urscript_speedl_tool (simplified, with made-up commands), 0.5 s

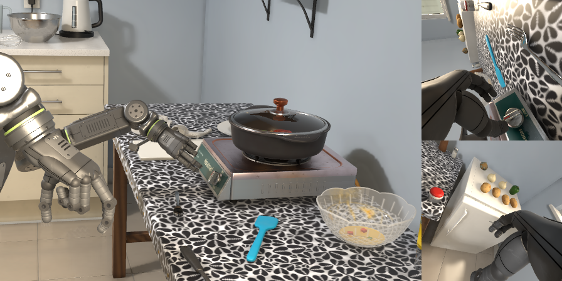R -159 360 811, 0 100 0, 98 0 -19, 66, tips 13 0 104, 20 79 105, 5 79 106, -8 34 55, -18 33 50. L -16 583 1703, 74 62 28, -37 2 93, 40, tips 13 -13 105, 20 -66 105, 5 -66 105, -8 -34 56, -18 -33 50. Base. Camera 682, 1 29 96, 100 -5 0

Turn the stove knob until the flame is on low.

right: speedl(in_tool([0.000, 0.001, 0.000, 0.00, 0.00, 0.00]), a=5)
right: rq_move(47)
right: set_thumb([0.000, 0.000, 0.000])
right: set_index([0.000, 0.000, 0.000])
right: set_middle([0.000, 0.000, 0.000])
right: set_ring([0.000, 0.000, 0.000])
right: set_little([0.000, 0.000, 0.000])
left: speedl(in_tool([0.007, 0.000, 0.028, 0.03, -0.10, 0.09]), a=5)
left: rq_move(129)
left: set_thumb([0.000, 0.000, 0.000])
left: set_index([0.000, 0.000, 0.000])
left: set_middle([0.000, 0.000, 0.000])
left: set_ring([0.000, 0.000, 0.000])
left: set_little([0.000, 0.000, 0.000])
set_base([0.000, 0.000, 0.000])
